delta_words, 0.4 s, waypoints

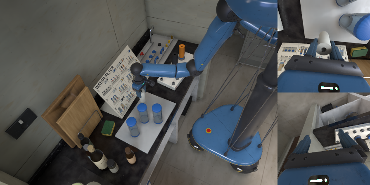R 460 1031 1192, -23 95 19, -62 0 -79, 94. L -128 1072 825, -1 100 0, -59 0 -81, 41. Base. Camera 1988, -11 79 61, 99 13 0

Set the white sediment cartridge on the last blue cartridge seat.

R right 0 tipaway 0 L right 92 up 14 away 116 cw 1 close 10 B500500500
